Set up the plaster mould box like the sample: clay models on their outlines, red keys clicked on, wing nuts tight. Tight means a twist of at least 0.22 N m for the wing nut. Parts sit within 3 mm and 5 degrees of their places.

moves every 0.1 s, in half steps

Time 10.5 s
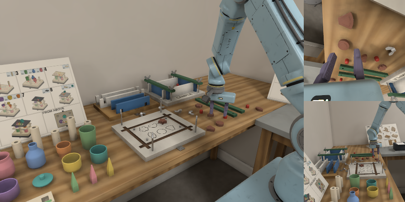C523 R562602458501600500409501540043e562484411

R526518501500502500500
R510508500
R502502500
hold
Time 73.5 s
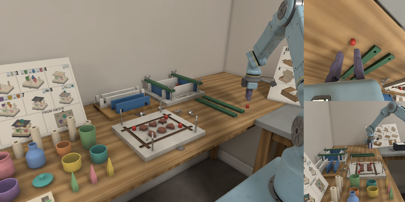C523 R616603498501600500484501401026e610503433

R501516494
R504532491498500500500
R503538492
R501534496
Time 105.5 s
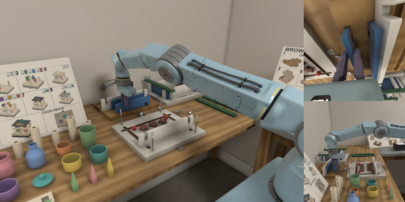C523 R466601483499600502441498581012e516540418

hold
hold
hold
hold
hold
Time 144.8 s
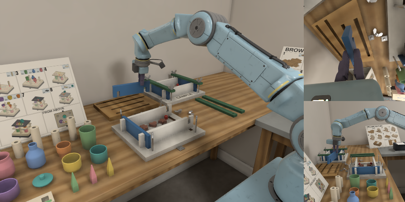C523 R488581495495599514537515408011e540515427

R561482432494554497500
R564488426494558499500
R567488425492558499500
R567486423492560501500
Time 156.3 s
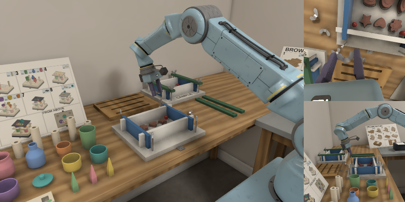C523 R505586471530594481445501416040e534509418

R613502474486500479500
R615516474488500479500
R613526474488500479500
R612528476488500479500
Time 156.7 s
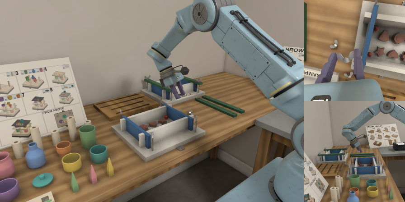C523 R530588465543586472445501417040e541502418

R608536475488500479500
R602546476487498481500
R583566481490500486500
R557580488494500491500
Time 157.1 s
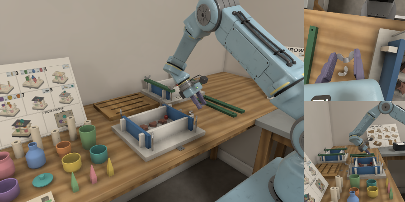C523 R551598460554576465445500417040e544504422

R530574493
R513554496498500498500
R502526498
hold
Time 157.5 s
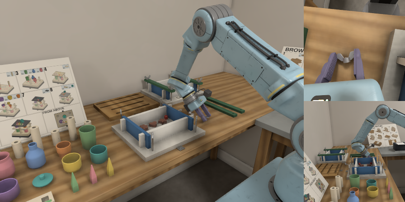C523 R556610459556574463445500416040e543511426

hold
hold
R500506500
R498510500502500502500
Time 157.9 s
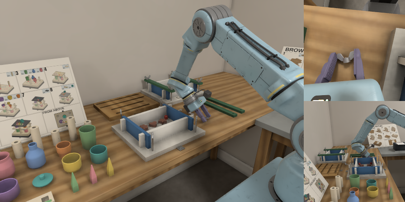C523 R556611459556574463445500416040e543511426

R498508500
hold
hold
R500500500500500502512
hold
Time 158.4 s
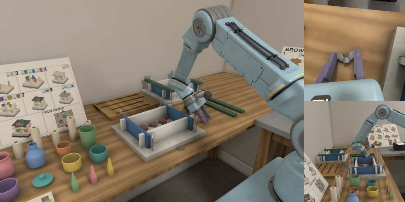C523 R555612459555575464445500416040e543511427

R500500498500500500500
hold
R500500500
hold
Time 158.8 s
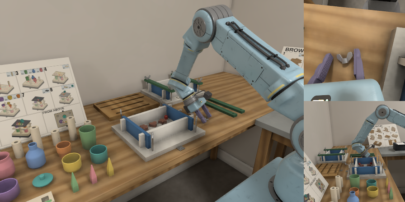C523 R555612459555575464445500416053e543511427

R500494500
R498484498
R502468500502502502500
R509448506503504507500
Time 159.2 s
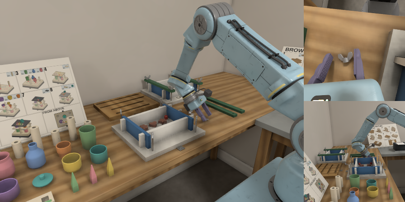C523 R555608459554576464445500417053e544509425

R529450522511510516483
R553476542523520531500
R571496556532528538500
R574500560538530539500
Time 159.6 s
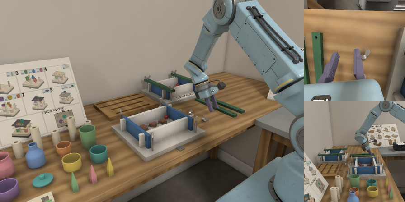C523 R566602467533590471434500425036e560498425

R572498560540530538500
R574496562540530536500
R564502552536526527500
R541514534525516517500
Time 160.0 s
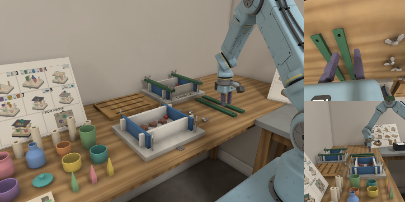C523 R581602479505600494419501441036e580492425

R519518518513508508500
R509510508
hold
hold
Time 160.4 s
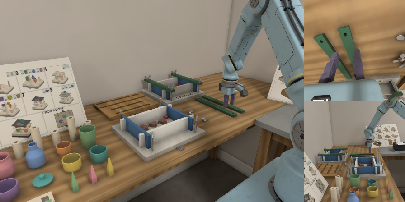C523 R584604482501600500417501444036e584493426

hold
R500516498
R501530496
R501536496500500502500
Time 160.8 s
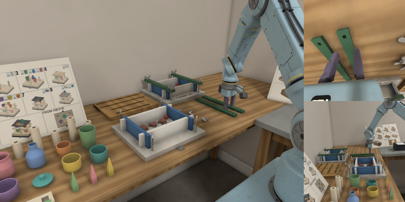C523 R584608481501600500417501444036e584494428

R500532498
R502524500
R502516502
hold
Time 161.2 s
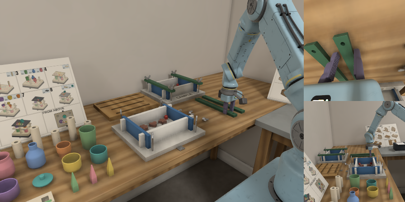C523 R584613481500600500417500444036e584498431

R502502500
R500500500500500500479
hold
R500500500
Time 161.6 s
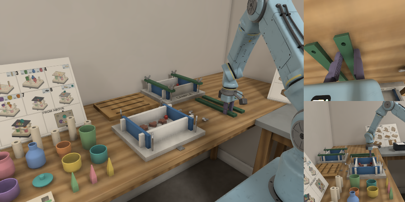C523 R584613481500600500417500444025e585498431

hold
hold
hold
hold
hold
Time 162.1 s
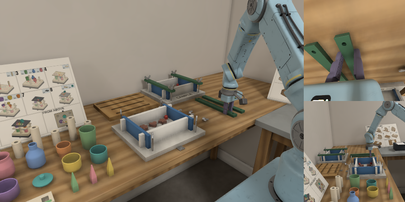C523 R584613481500600500417500444025e585498431

R498480498
R491462492
R467456472
R442460451
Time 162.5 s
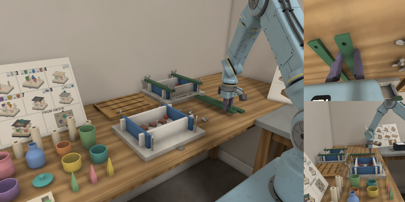C523 R581607478500600500417500444025e583493426

R428462438500498500500
R424462435500498500500
R424462435500498500500
R424464435
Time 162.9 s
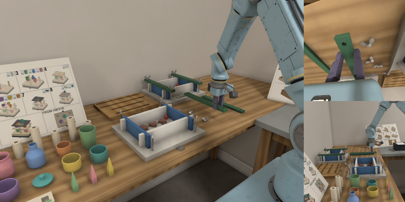C523 R565598465500600500418500443025e573483414

R424462435
R424462435498498500500
R424462435
R424464435
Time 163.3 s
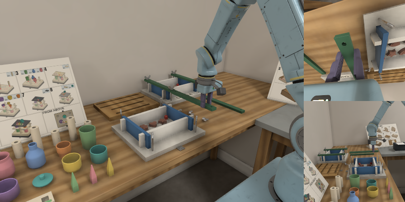C523 R548590450501600500418500442025e566476401

R428470438500498500500
R432480441
R455504459
R481524484
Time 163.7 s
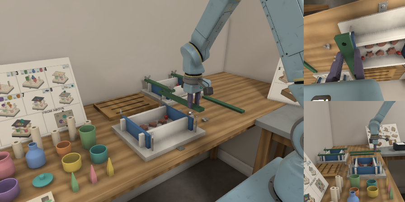C523 R534586438501600500419501442025e561473392

R494522497500500502500
hold
hold
hold
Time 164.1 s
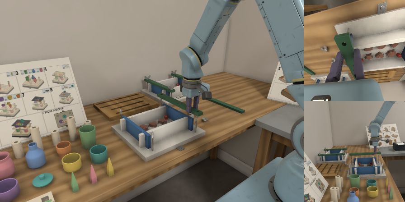C523 R534589438500600500419500442025e560474394

R498504502502500502500
R497510504506500503500
R499512504
R500510502
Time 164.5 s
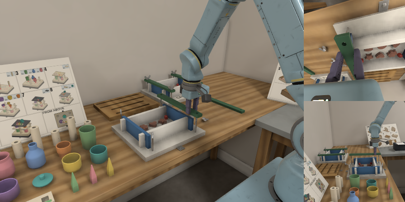C523 R533591438499600502419500442025e559475395

R500510502
R500512500498498500500
R500514500496500497500
R500516500
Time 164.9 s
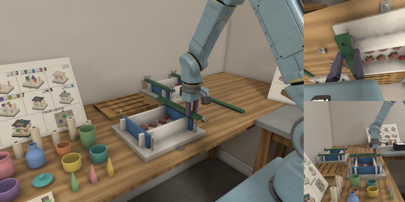C523 R533594438500600500419500442025e558476397

R498516500
R500516500
hold
hold
R500504500498500500510
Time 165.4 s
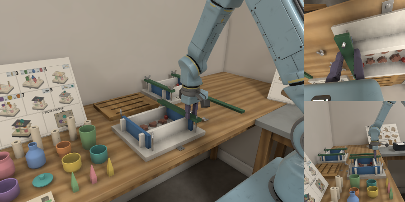C523 R533596438500600500419500442025e557478398

R500504500498500500508
hold
hold
hold
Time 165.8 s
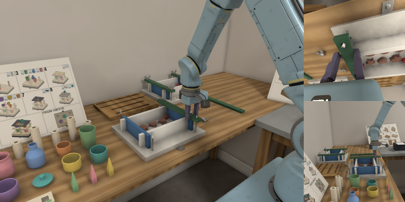C523 R533597438500600500419500442033e556478399

R500490500
R498478498
R509464506
R523456520500500500503
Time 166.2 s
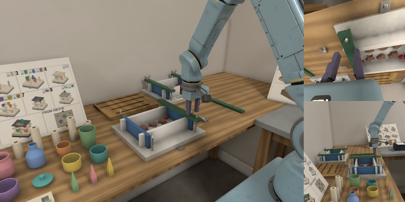C523 R534591439500600500419500441033e559476396

R547472541
R570500562
R584518572
R588522575
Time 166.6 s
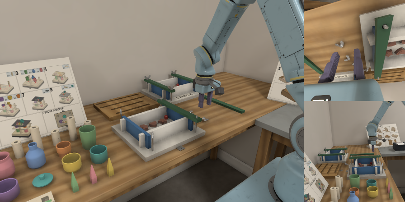C523 R550591453500600499419500442036e566477402

R584520572502500500500
R586520575
R586520573
R588520573
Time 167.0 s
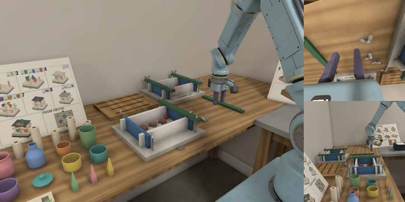C523 R570596469500600500419500442036e576482414

R584520572
R584520572
R584520572
R583518570
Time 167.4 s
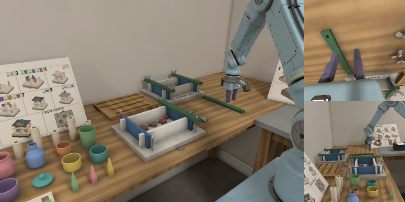C523 R588600485500600500419500441036e586491425

R563522554
R537528531
R516522513
R505508505
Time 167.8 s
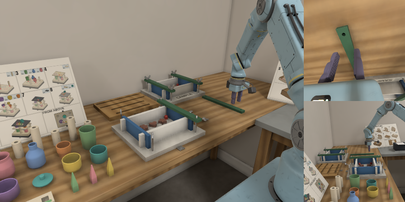C523 R596605491500600500419500442036e592498431

hold
hold
R502514498
R505528495
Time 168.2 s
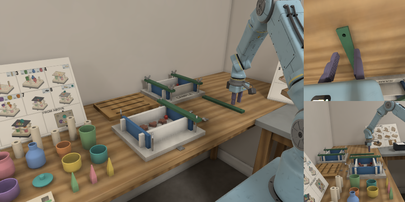C523 R596607491500600500419500442036e592498432

R503536494
R502532498
R502524500
R504514503
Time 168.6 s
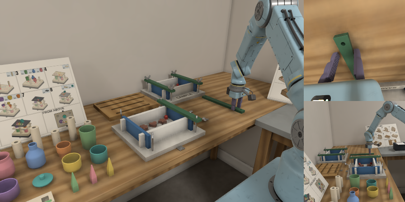C523 R597613490500600500419500441036e593502434

hold
hold
R500500500500500498479
hold
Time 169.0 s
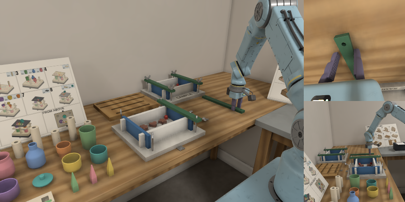C523 R597613491501600500419501442031e592503435

R498500500500500500500
R500500500
hold
hold
